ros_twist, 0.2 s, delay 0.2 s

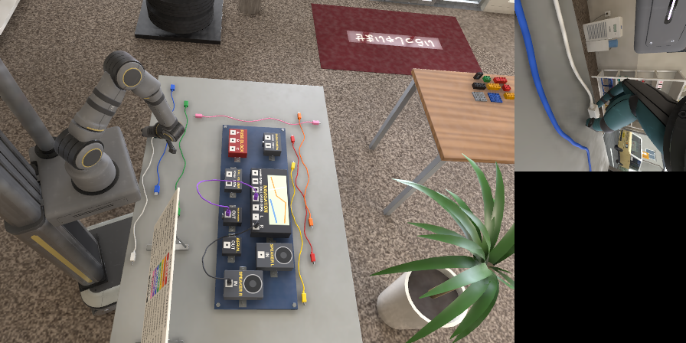R 288 211 13, 22 56 -80, -93 38 0, 15, tips 12 20 105, 13 59 105, 6 36 62. Base. Camera 217 -702 1184, 29 44 -85, 91 -40 11

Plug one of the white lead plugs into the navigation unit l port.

twist: {linear: {x: 0.000, y: 0.000, z: 0.000}, angular: {x: 0.00, y: 0.00, z: 0.00}}
gripper: {position: 0.006}
thumb: {thumb_x: 0.000, thumb_y: 0.014, thumb_z: 0.000}
index: {index_x: 0.000, index_y: -0.012, index_z: 0.000}
middle: {middle_x: 0.000, middle_y: 0.000, middle_z: 0.000}
cmd_vel: {linear: {x: 0.000, y: 0.000}, angular: {z: 0.00}}
